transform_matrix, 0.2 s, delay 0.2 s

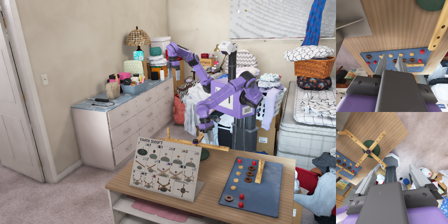R 497 -132 1338, 0 0 -100, 0 -100 0, 94. L 551 335 1022, -5 24 -97, -97 -26 -1, 30. Base. Camera 1498 1486 1770, -47 -81 -34, -85 52 -6
right matrix: 1.000 -0.001 0.000 0.497 -0.001 -1.000 0.001 -0.132 0.000 -0.001 -1.000 1.338; gripper: 0.094
left matrix: 0.253 -0.966 -0.055 0.551 -0.936 -0.259 0.238 0.335 -0.244 -0.009 -0.970 1.022; gripper: 0.030
base: 0.000 0.000 0.000

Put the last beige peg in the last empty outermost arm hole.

right matrix: 1.000 -0.001 0.000 0.497 -0.001 -1.000 0.000 -0.132 0.000 0.000 -1.000 1.338
left matrix: 0.540 -0.831 -0.131 0.497 -0.806 -0.556 0.203 0.386 -0.242 -0.004 -0.970 1.006; gripper: 0.033
